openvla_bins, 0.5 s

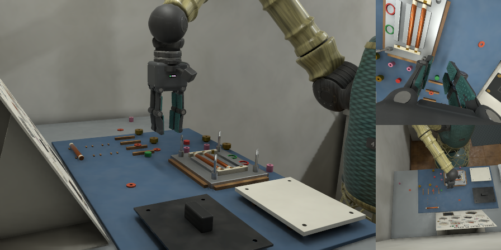R -50 -2 944, -3 97 24, -88 9 -46, 34. Base. Camera 342, 3 -97 -24

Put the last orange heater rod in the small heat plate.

34 118 152 129 130 128 78 128 128 128
